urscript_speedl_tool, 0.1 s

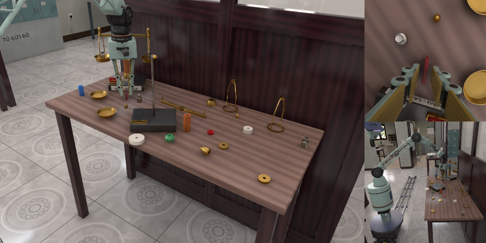R -257 566 1267, 0 100 0, -98 0 -22, 27. Base. Camera 1365, 1 50 86, 100 -2 0

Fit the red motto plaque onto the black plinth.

speedl(in_tool([0.000, 0.000, 0.000, 0.00, 0.00, 0.00]), a=5)
rq_move(255)
set_base([0.000, 0.000, 0.00])
